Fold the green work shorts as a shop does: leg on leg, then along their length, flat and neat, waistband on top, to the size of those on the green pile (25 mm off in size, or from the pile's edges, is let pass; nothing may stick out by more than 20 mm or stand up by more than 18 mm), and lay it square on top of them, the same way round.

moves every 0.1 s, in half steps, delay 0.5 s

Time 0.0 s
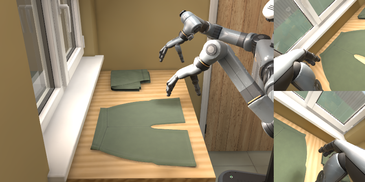C528 R545651634500600499402500522096t517487622i529606624m506607625r482607621e617632700 L547644521501600500598499478096t517513622i529394623m506393625r482393621e627654475

hold
R503500523500506500500
R506500555500514500500
R509498578500520500500
R507498584500522500500
R507498584500522500500
R507500581501522498500
R507498581501522498500
R508498582500522500500
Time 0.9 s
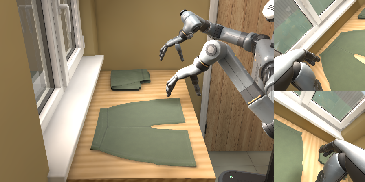C528 R546651644500600500405500530096t517487622i529606624m506607625r482607621e622631705 L547644521501600500598499478096t517513622i529394623m506393625r482393621e627654475

R507500584500522500500
R507498584502522501500e534502521
R507498581503522499500
R507500581501522498500
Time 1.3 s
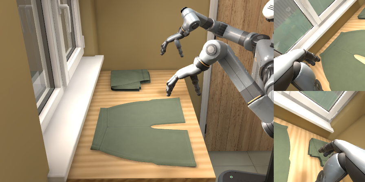C528 R547651662500600499411500546096t517487622i529606624m506607625r482607621e631630712 L547644521501600500598499478096t517513622i529394623m506393625r482393621e627654475

R507500581500522500500
R508498582500522500500
R506498560502516501500
R502498527
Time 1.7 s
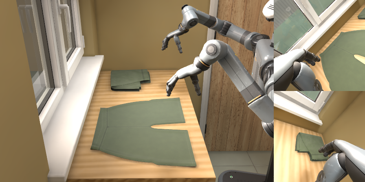C528 R549651680500600500420500560096t517487622i529606623m506607625r482607621e638630716 L547644521501600500598499478096t517513622i529394623m506393625r482393621e627653475

hold
hold
R501500498
hold
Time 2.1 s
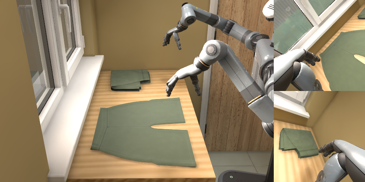C528 R550651697500600500430500571096t517487622i529606623m506607625r482607621e645629719 L547644521501600500598499478096t517513622i529394623m506393625r482393621e627654475

hold
hold
hold
B501500500
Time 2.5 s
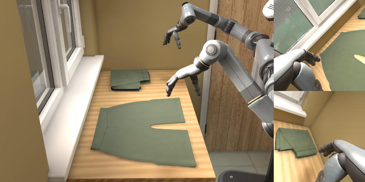C528 R550651697500600500430500572096t517487622i529606623m506607625r482607621e645629719 L547644521501600500598499478096t517513622i529394623m506393625r482393621e627654475

B509500500
B523500500
R495504501 B538500500
R489508503499500497500 B549500500
R489508503 B556500500
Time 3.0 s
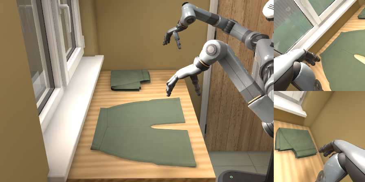C528 R550651697500600500430499572096t517487622i529606623m506607625r482607621e645629719 L547644521501600500598499478096t517513622i529394623m506393625r482393621e627653475

B558500499
B554500499
B546500500
B536500500
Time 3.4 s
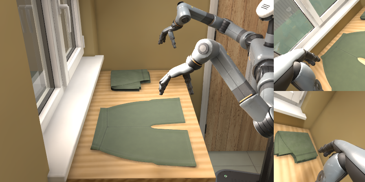C528 R537651700500600500430499572096t517487622i529606623m506607625r482607621e631629722 L533644524501600500598499478096t517513622i529394623m506393625r482393621e613654479

B521500500
B507500502
B500500511
B499500524
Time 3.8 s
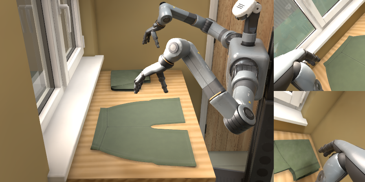C528 R513651706500600500430500572096t517487622i529606623m506607625r482607621e608629727 L509645530501600500598499478096t517513622i529394623m506393625r482393621e590653484

R499498497 L502500497 B500500540
B500500552
R494502494 B500500561
L504498498 B500500567
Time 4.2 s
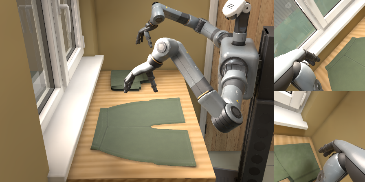C528 R507651706500600500430500571096t517487622i529606623m506607625r482607621e601629728 L505644530501600500598499479096t517513622i529394623m506393625r482393621e585653485

L508496498 B500500572
B500500575
R498500499 B500500574
B500500570
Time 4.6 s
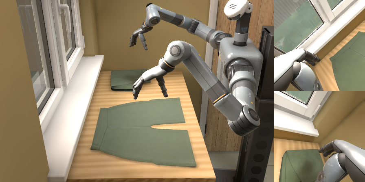C528 R493651686500600500420500560096t517487622i529606623m506607625r482607621e584629722 L517645511501600500600499493096t517513622i529394623m506393625r482393621e603654478

B500500563
B500500554
R501500503 L499498502 B500500542
R500500504 B500500529
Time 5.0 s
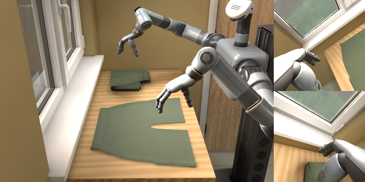C528 R479651652500600500409500541096t517487622i529606623m506607625r482607621e559629707 L541644487501600500599499515096t517513622i529394623m506393625r482393621e631654474

L496500502 B500500515
R499500506 L497500505
hold
R501500503
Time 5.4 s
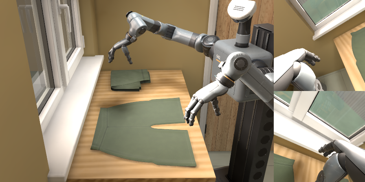C528 R473651624500600500403500525096t517487622i529606623m506607625r482607621e542629692 L562644472501600500595499532096t517513622i529394623m506393625r482393621e653654474

hold
R501500498
hold
hold
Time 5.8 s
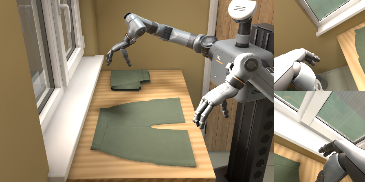C528 R472651620500600500403500523096t517487622i529606623m506607625r482607621e540628689 L565644470501600500594499534096t517513622i529394623m506393625r482393621e657654475

hold
hold
R502502497498498499500
R506506490495498497500
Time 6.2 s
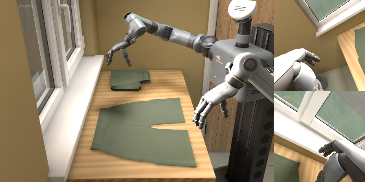C528 R473651621500600500403500523096t517487622i529606623m506607625r482607621e540629690 L565644470501600500594499534096t517513622i529394623m506393625r482393621e657654475

R510512483490496494500
R515516476486494489500e502504504
R520518470482494487500e502502504
R526518465479492485500e502504504
R532520456474492482500e501512503
R536520452469494478500e501514503
